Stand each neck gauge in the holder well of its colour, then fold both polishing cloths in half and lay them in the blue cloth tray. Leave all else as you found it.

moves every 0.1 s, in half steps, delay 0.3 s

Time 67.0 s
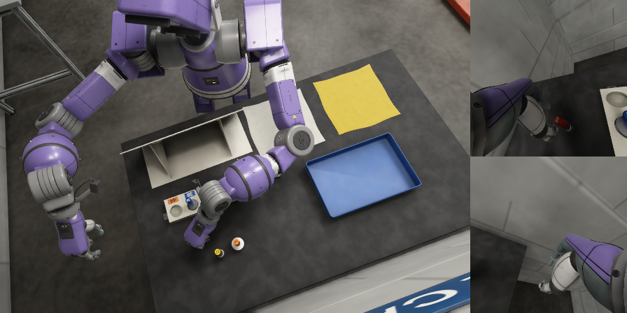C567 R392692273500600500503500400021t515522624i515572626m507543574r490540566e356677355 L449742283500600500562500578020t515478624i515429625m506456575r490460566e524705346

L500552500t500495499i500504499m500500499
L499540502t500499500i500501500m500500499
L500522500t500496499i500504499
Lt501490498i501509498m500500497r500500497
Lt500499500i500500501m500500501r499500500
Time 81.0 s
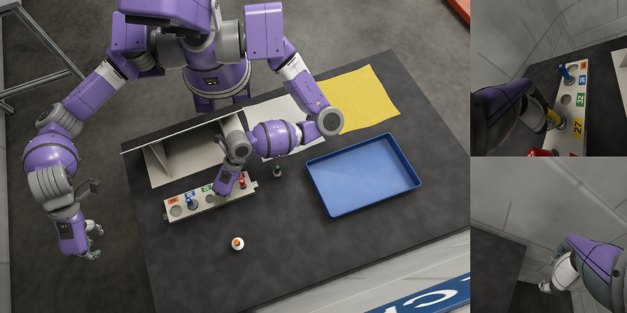C567 R392692273500600500503500400021t515522624i515572626m507543574r490540566e356677355 L467753324500600500551500586006t516469624i516441626m507455563r490457556e551716367

Lt502481494i502518493
Lt500496499i500504499
Lt500501500i501499500
L502504501t500501500i501499500
Lt500502500i500499500
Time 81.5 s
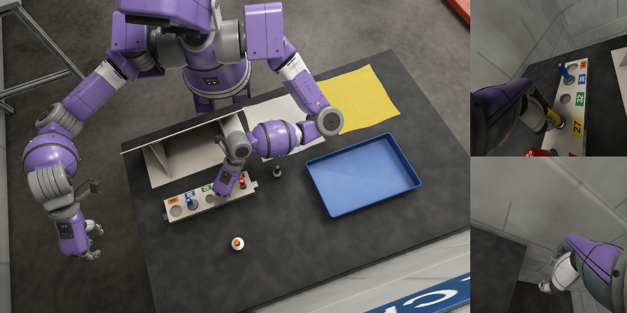C567 R392692273500600500503500400021t515522624i515572626m507543574r490540566e356677355 L467754324500600500552500586007t516469624i516440625m507455563r490457556e551716368

L500502500t501502500i500498500
Lt500506500i499493500m500500502r500501502
Lt500505500i499491499m500502506r500502506
Lt499503500i499494499m499501506r500503507
Li500499500m499500506r500502506
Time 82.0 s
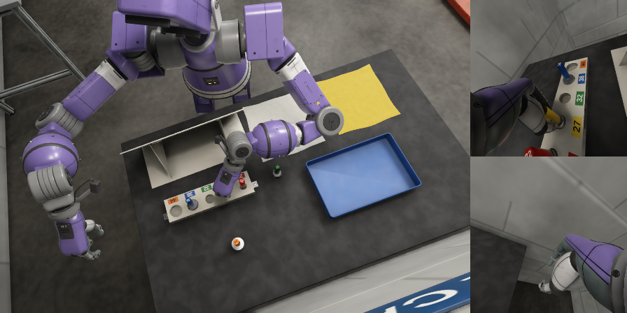C567 R392692273500600500503500400021t515522624i515572626m507543574r490540566e356677355 L467754324500600500551500586012t516472624i516437626m507455563r490457556e551717368

L500494500t500502500i500498500m499500506r500501504
L502480501500502500500t500502500m500501504r500500503
L508462503500504500500m500500502
L524444508500508500500m500500501
L544436518500512500500
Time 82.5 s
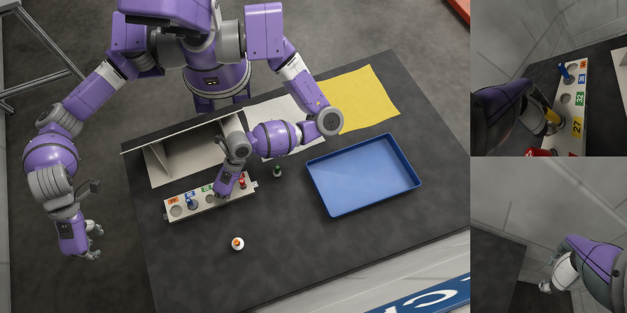C567 R392692273500600500503500400021t515522624i515572626m507543574r490540566e356677355 L467753324500600500552500586019t515477624i515429625m506456572r490460565e551716368

L568438526500512500500m500500501
L583450533502512501500
L592468537503514500500
L598486539501514498500e586420595
L603502540500514500500
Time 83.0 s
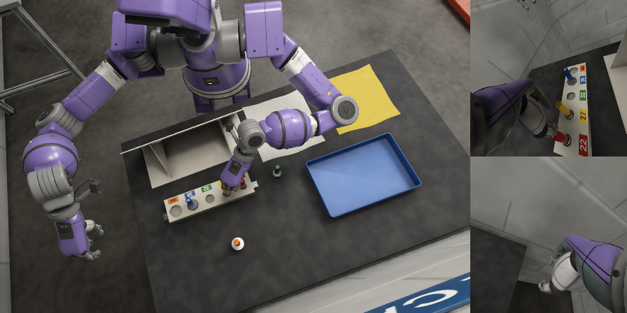C567 R392692273500600500503500400021t515522624i515572626m507543574r490540566e356677355 L478739328500600499558501581021t515478624i515428625m506457574r490460566e560708370

L598512539502512501500
L590522537502512501500
L582524531500510500500
L562522524501508498500
L541514516
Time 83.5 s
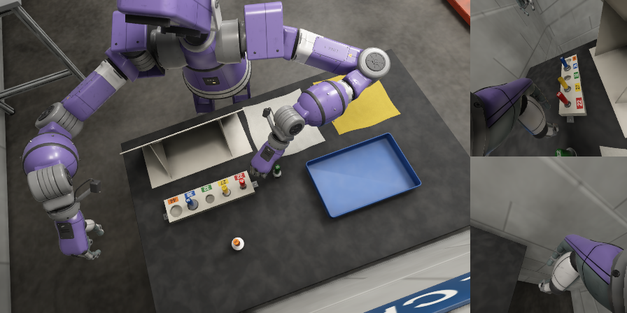C567 R392692273500600500503500400021t515522624i515572626m507543574r490540566e356677355 L502738338500600500568500574021t515478624i515428625m506457574r490460566e580688395

L518508506500502500500
hold
L500500500
hold
hold
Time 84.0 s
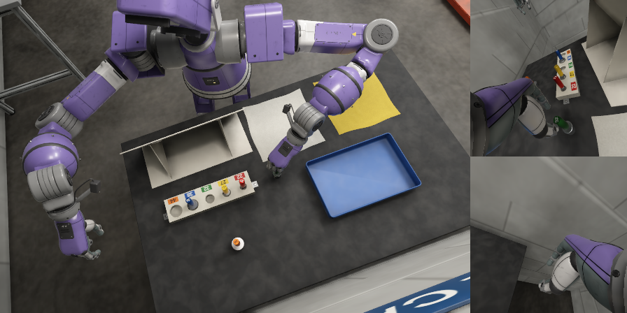C567 R392692273500600500503500400021t515522624i515572626m507543574r490540566e356677355 L514742343500600500572500570021t515478624i515428625m506457574r490460566e584675408

L500516500
L500532500
L500548500
L501554498t500498500i500502500
L503550500t500496500i500503500
L500540500t501488498i501511498m500500498r500500498
L500522500t500499500i500501500m500500501r501500500
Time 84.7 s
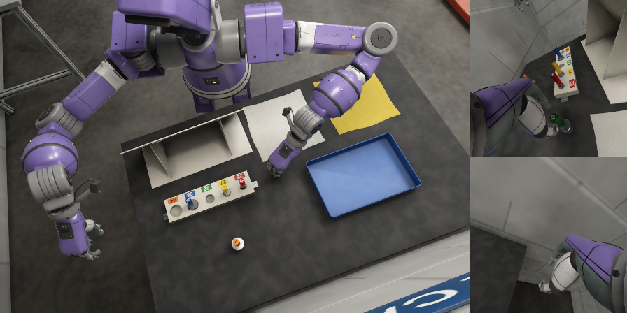C567 R392692273500600500503500400021t515522624i515572626m507543574r490540566e356677355 L514747343500600500572500570021t515478624i515428625m506457574r490460566e584678407

L500508500m500500501r500500501
Lt499506501r500500501
Lt500499500i500501500
Lt500495500i499504500
hold
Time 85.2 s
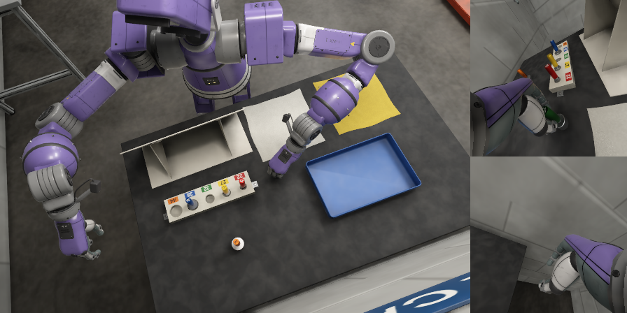C567 R392692273500600500503500400021t515522624i515572626m507543574r490540566e356677355 L514756342500600500572500570012t515472624i516433625m506457574r490460565e584681406

Lt500496500i500504500
Lt500496500i500504500
Li501504500
Lt500497500i500502500
Lt500496499i500505499
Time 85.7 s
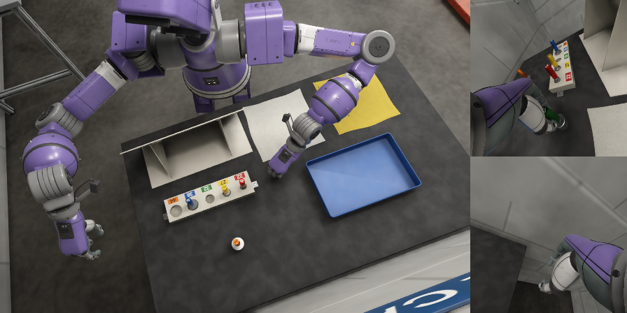C567 R392692273500600500503500400021t515522624i515572626m507543574r490540566e356677355 L514755342500600500572500570010t515471624i515434625m506457574r490460566e584681406

Lt501486495i502515495m500500497r500500498
Lt502476490i504524490r500500497
Lt503474489i505526489m500500497r500500497
Li505526489m500500497r500500497
Lm500500497r500500497
Lm500500497r500500497
Lm500500497r500499497
L500498500
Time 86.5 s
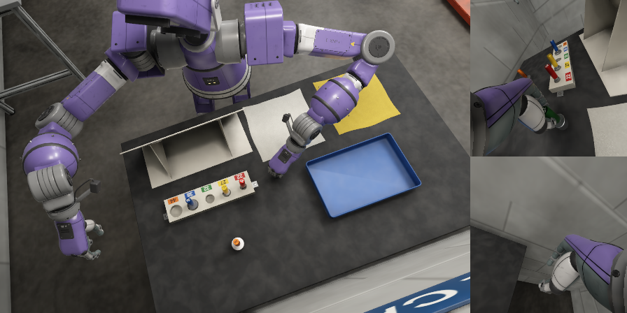C567 R392692273500600500503500400021t515522624i515572626m507543574r490540566e356677355 L514756342500600500571500570004t515466624i515438625m506456571r490460563e584681406

L496484499m500500497r500499497
L488466496500498500500
L467446488500496500500m500500497r500499498
L446432479500494500500
L426428472500494500500
